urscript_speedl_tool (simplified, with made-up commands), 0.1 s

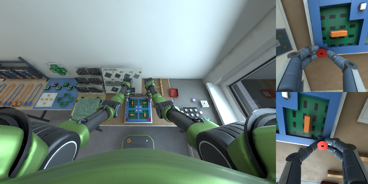R 116 915 434, 1 100 1, -27 -1 96, 17, tips 0 -18 144, 12 16 146, -12 16 146. L -104 914 436, 1 100 1, -20 2 -98, 17, tips 0 18 145, 12 -16 146, -12 -16 146. Base. Head 0 60. Camera 1815, 0 87 50, 100 0 0

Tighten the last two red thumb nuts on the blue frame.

right: speedl(in_tool([0.002, -0.001, 0.004, -0.02, -0.01, 2.13]), a=5)
right: rq_move(251)
right: set_thumb([0.000, 0.000, 0.000])
right: set_index([0.000, 0.000, 0.000])
right: set_middle([0.000, 0.000, 0.000])
left: speedl(in_tool([-0.006, -0.003, 0.000, 0.02, -0.01, 2.13]), a=5)
left: rq_move(251)
left: set_thumb([0.000, 0.000, 0.000])
left: set_index([0.000, 0.000, 0.000])
left: set_middle([0.000, 0.000, 0.000])
set_base([0.000, 0.000, 0.00])
set_head([0.00, 0.00])
